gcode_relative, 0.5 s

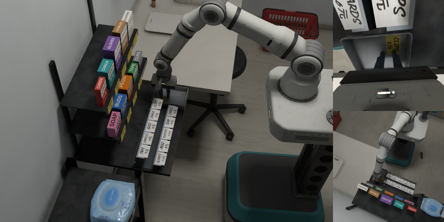R 617 -121 3, -3 0 -100, 99 -10 -3, 22. Camera 487 1201 1446, 6 -65 -76, -100 -9 0

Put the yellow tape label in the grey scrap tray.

G91 G1 X-5.9 Y4.1 Z52.4 A-3.4 B-18.4 C0.5 S36.3
